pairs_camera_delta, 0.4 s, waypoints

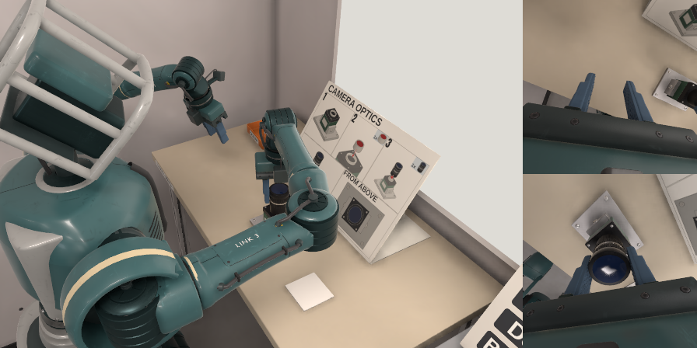R 44 55 1143, 2 79 61, 100 -5 3, 50. L -116 -106 1254, 26 62 74, 67 43 -60, 44. Base. Camera 854, -2 -80 -60

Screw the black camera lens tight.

R: position x=+0 y=-1 z=+0 rotation rx=+0.1 ry=+1.2 rz=+1.0 grip=+40 | L: position x=+0 y=+0 z=+0 | base forward=+0 left=+0 turn_left=+0.0
